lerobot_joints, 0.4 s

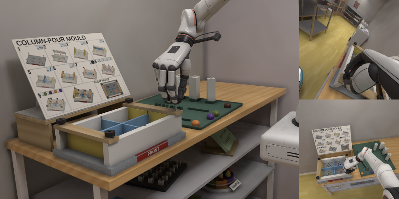R joints 4 11 115 23 72 -133, 511 105 154, 1 0 -100, 8 100 0, 20, tips 21 45 176, 34 88 178, 8 84 177, -14 61 79, -31 59 72. Torso joints 572. Base. Camera -125 1073 426, 60 -77 -23, -79 -61 -4
{"j1.pos": 3.6, "j2.pos": 10.7, "j3.pos": 114.9, "j4.pos": 22.9, "j5.pos": 72.4, "j6.pos": -133.2, "grip.pos": 15, "thumb_x.pos": 20.7, "thumb_y.pos": 45.1, "thumb_z.pos": 176.3, "index_x.pos": 34.0, "index_y.pos": 88.4, "index_z.pos": 178.0, "middle_x.pos": 8.3, "middle_y.pos": 84.5, "middle_z.pos": 177.2, "ring_x.pos": -14.2, "ring_y.pos": 61.4, "ring_z.pos": 79.1, "little_x.pos": -31.2, "little_y.pos": 59.4, "little_z.pos": 72.4, "t1.pos": 572.3, "forward.pos": 0.0, "left.pos": 0.0, "turn_left.pos": 0.0}

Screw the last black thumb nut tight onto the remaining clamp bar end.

{"j1.pos": 3.5, "j2.pos": 11.4, "j3.pos": 114.4, "j4.pos": 22.6, "j5.pos": 73.2, "j6.pos": -133.7, "grip.pos": 4, "thumb_x.pos": 23.2, "thumb_y.pos": 71.0, "thumb_z.pos": 167.4, "index_x.pos": 31.4, "index_y.pos": 73.6, "index_z.pos": 173.0, "middle_x.pos": 7.8, "middle_y.pos": 73.7, "middle_z.pos": 172.8, "ring_x.pos": -14.4, "ring_y.pos": 61.9, "ring_z.pos": 78.6, "little_x.pos": -30.3, "little_y.pos": 58.4, "little_z.pos": 73.1, "t1.pos": 572.3, "forward.pos": 0.1, "left.pos": -0.1, "turn_left.pos": 0.0}
